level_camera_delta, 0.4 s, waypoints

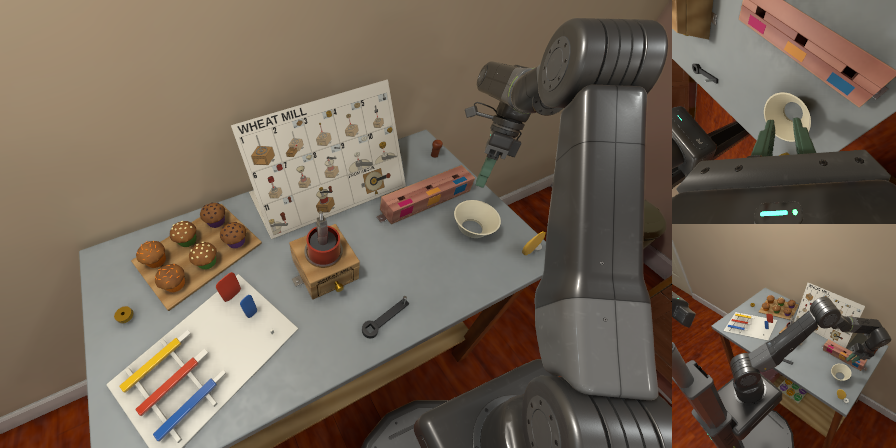R 352 632 628, -25 88 -40, 38 47 80, 26. Base. Camera 764, -1 79 62, 100 1 0

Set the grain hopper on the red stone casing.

R540532521494502497500 B500500500
